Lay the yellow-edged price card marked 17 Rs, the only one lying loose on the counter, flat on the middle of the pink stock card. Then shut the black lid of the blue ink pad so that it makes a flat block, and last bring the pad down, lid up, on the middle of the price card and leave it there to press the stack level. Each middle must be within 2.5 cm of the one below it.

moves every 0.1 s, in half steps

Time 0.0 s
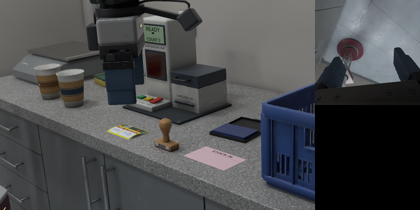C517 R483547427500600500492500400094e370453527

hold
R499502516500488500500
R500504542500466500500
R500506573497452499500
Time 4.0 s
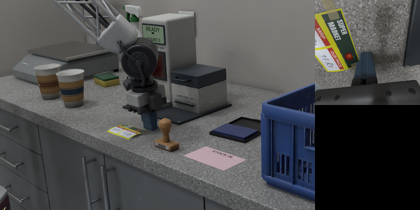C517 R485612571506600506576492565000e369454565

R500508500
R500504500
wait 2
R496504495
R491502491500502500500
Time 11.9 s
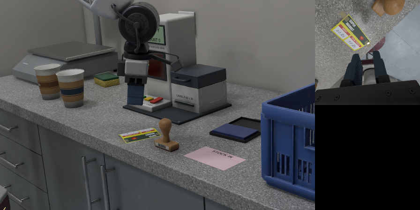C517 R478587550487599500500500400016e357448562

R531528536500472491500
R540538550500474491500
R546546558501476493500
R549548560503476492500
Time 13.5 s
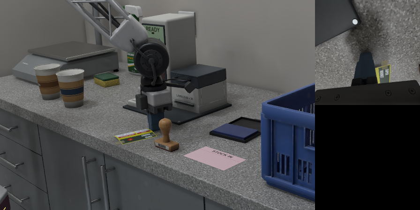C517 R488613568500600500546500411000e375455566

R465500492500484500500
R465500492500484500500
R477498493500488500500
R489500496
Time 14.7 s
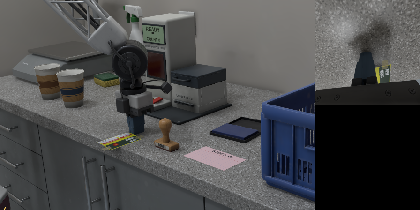C517 R476613565500600500565500424000e365452565

R491482495497498504500
R491468491495500504540
R473472473494502505540
R452484452495502507540
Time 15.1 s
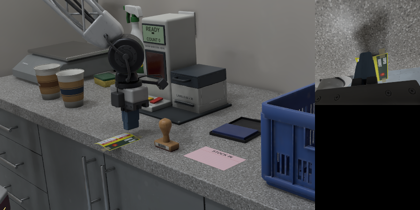C517 R471608561497600497565500424000e360451564

R442494444495502507540
R440500445495502507540
R447500450495502507540
R455502457495502507540
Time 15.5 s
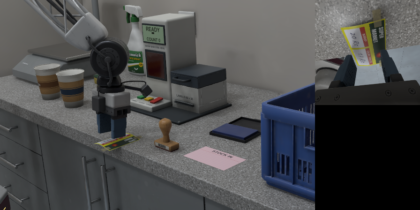C517 R460607550492599493564500423056e352449563

R466500467494502505533
R474500475495500504500
R487500486
R496500495
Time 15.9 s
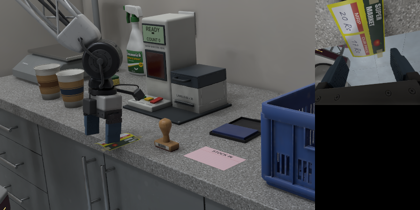C517 R455607545489599491564500423082e348449562

hold
hold
R502516499500500500497
R502528499500498500500
R500532500
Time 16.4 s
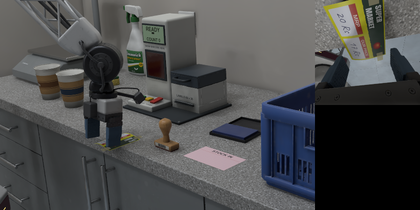C517 R455610545489599491564500424082e351450562

R500526500
R500518500500498500497
R500508500
R500502500500500500497
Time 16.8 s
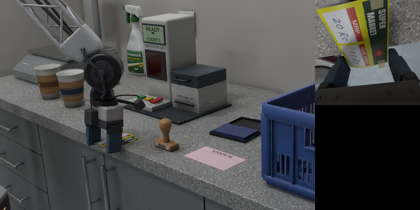C517 R455614545489599491565500424076e354451562

hold
R500500500500500500497
hold
R500500500500500500497
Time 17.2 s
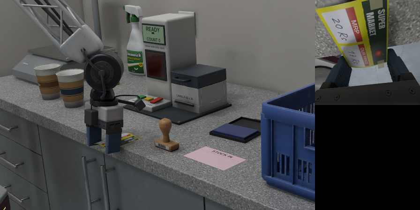C517 R455614545489599491565500424070e354451562

hold
hold
R500502500500500500497
hold
hold
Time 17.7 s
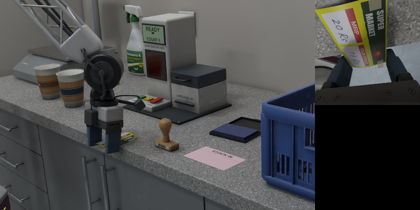C517 R455615545489599491565500424067e354451562

R500500500500500500497
R500500500500500500496
R500500500500500500508
R503490501500500500508
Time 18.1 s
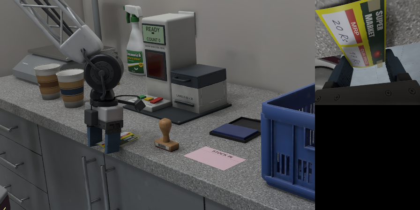C517 R455615545490599491565500424063e354451562

R505474502
R512454505500504500500
R520436510500512500500
R531426514500524500500
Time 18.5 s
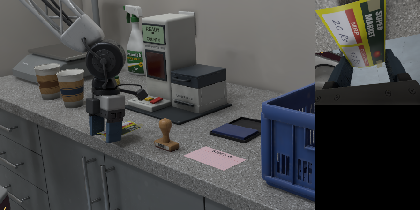C517 R458606546489599491562500422063e349449562

R540424514500538500500
R551430509500548500508
R562438499500552500500
R571452486501552502500
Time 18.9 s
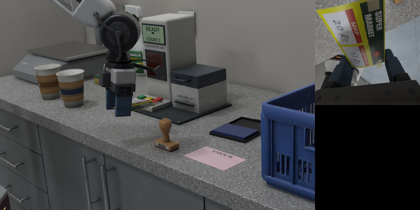C517 R466592548488599494539499408062e349448563

R576468474500552500508
R580482463500552500500
R579492457500552500500
R577500453500552500508
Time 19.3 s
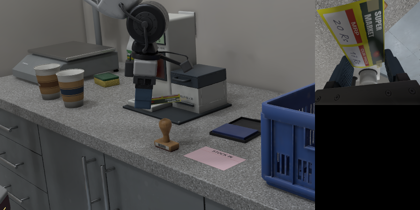C517 R483586542486599500501500400061e363450560

R577500452499550498500
R578502451499550498500
R579502453500552500500
R576512454500552500508
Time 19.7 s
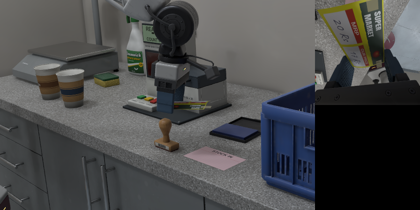C517 R499586532487599505464500407060e378454554

R568522458499552498500
R555534467499550498500
R540542476499548498500
R524544486500536500508
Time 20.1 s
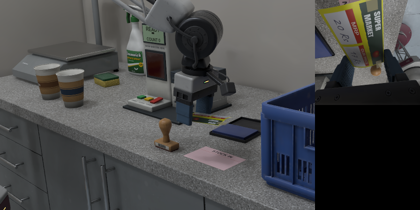C517 R513593523490599510429500429059e390459550

R512540492500518500500
R504528498
R500512500
R500504500
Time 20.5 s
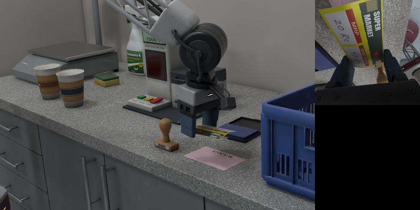C517 R515598522491599510424499435058e394461548

R500500500500500500508
hold
R500504500
R502522504
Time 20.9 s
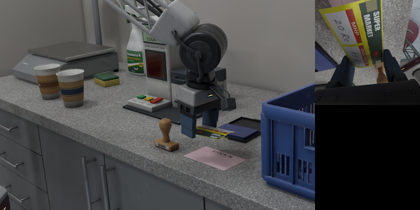C517 R515599522491599510424500435057e394461548

R505540506
R506550508500498500500
R505548506500498500508
R502538504
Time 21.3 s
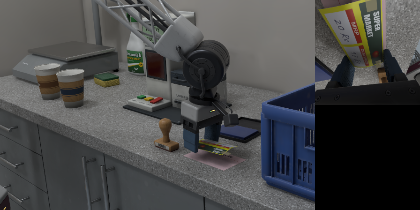C517 R516608524490599510424499435057e399464548

R501526502501500497525
R500516500
R500508500500500500500
hold
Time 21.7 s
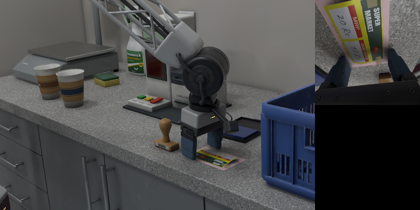C517 R516612524491599510424500435080e401465547

hold
hold
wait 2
R502480504
R507458510
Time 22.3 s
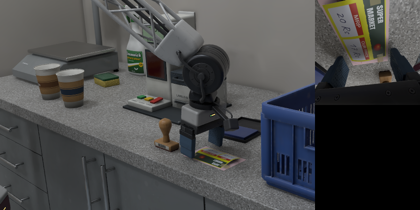C517 R516609524491599510424500435082e400465547

R526448530495498503500
R542454551488498508460
R556472569485498510460
R561490579485496510460
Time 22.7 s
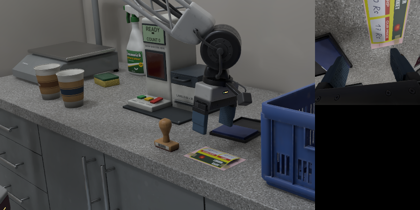C517 R525602536486599502426490434082e402464553

R564500582485494510500
R566498581483494511460
R564498582483496511461
R564498582483496511500
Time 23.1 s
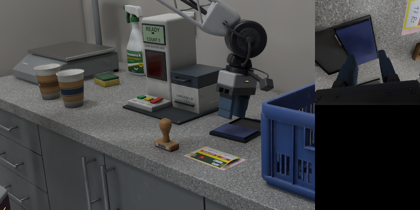C517 R539601553478597489429477433042e415470561

R563500578484494508500
R560500573484494508500
R551498564484494508500
R542498555483494511500
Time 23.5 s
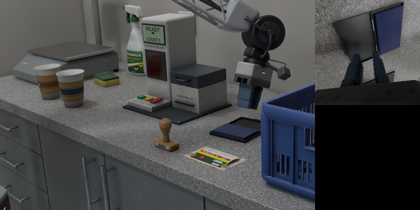C517 R551601568473593476434464434022e427477570

R534498541483494511500
R526500530484496508500
R515498517491498504500
R505500506496498502500
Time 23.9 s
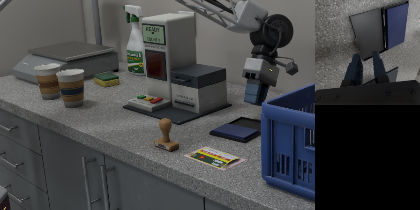C517 R555600573468589467438455436022e433483575

hold
hold
hold
R508512494
R515524490
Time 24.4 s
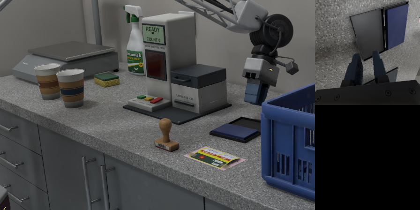C517 R556601573469589467438455436022e434483575

R516530488
R514528489
R509530491
R503528496
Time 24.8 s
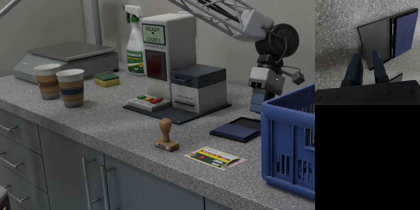C517 R559607571469589467438454436022e438487575

R499522498
R496512497
R494506492
R491502491
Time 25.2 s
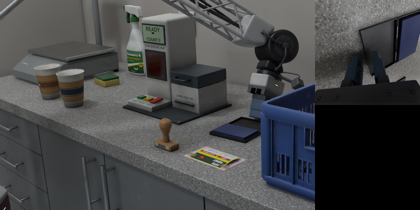C517 R558611570469589467438455436022e439488574

R490500489
R490500489
R492496493
R494492496
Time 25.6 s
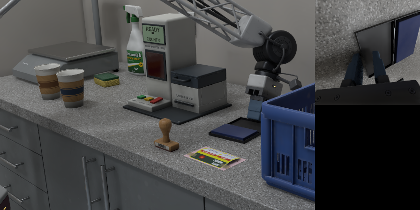C517 R556611568469589467438455436022e437486573

R496486495499500503500
R495482494497500504500
R492478493497500504500
R490474489496500502500
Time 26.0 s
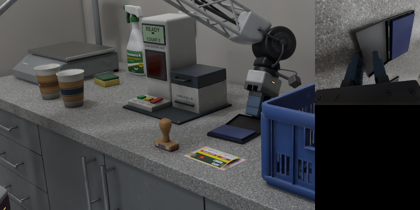C517 R555607567467588466439453436022e436485573

R489470486500500500500
R485464483506500495500
R479462479515500486500
R477466476523500478500
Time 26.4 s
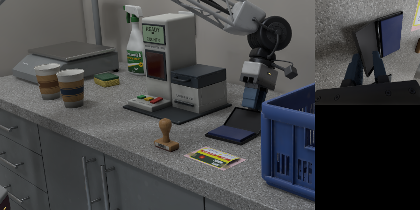C517 R552601564470590468438456435022e429479570

R473470471525500474500
R469474468527500473500
R467478465529500473500
R467484465529500473500
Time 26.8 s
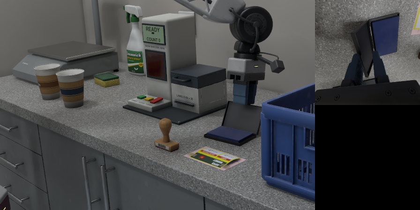C517 R545594557489599489432485429022e414469564

R467490465527500473500
R465498466528500475500
R466504467526500476500
R468508467524500477500
